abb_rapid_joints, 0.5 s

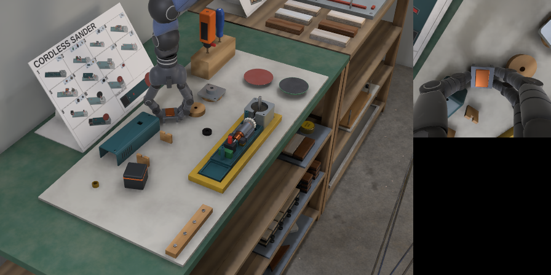R joints 84 33 -117 78 -59 1 -62, 844 -286 35, 0 0 -100, -95 -31 0, 43, tips 0 -33 176, 15 32 178, -15 32 178. Torso joints 926. Base. Camera 438 1167 1158, 15 -76 -63, -98 -19 0
MoveAbsJ [84.1,33.3,-117.0,78.0,-59.3,0.6,-62.1], vmax, fine, tool0;
g_MoveTo 42.8;
Set_thumb [0.0,-33.2,176.3];
Set_index [15.2,32.3,177.7];
Set_middle [-15.2,32.0,177.7];
Set_torso [926.3];
Set_base [0.0,0.0,0.0];

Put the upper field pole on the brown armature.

MoveAbsJ [84.7,33.8,-116.8,78.9,-59.9,0.6,-61.8], vmax, fine, tool0;
g_MoveTo 27.8;
Set_thumb [0.0,-19.5,172.6];
Set_index [15.2,22.4,175.7];
Set_middle [-15.2,21.4,174.9];
Set_base [-0.1,0.0,0.0];
